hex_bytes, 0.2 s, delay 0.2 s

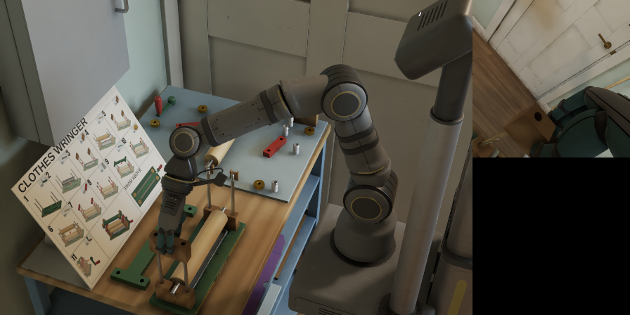R -140 1050 956, -6 100 1, -36 -1 -93, 17, tips 13 23 105, 18 53 105, 4 53 105. Base. Camera 1249, -1 65 76, 100 1 0

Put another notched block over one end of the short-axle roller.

8107FA8EE80F81A7FFF8C800800800800800800800800800800800800
